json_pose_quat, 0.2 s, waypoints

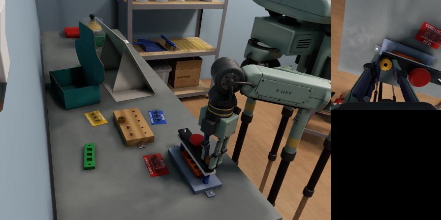R 559 265 114, 0 -1 -100, 36 -93 0, 25. Base. Camera 920 764 611, -34 -79 -51, -93 35 7
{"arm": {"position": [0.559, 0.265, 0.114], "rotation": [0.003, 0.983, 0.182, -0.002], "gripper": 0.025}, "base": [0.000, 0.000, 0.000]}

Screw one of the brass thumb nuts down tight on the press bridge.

{"arm": {"position": [0.560, 0.267, 0.114], "rotation": [0.002, 1.000, -0.007, 0.001], "gripper": 0.036}}
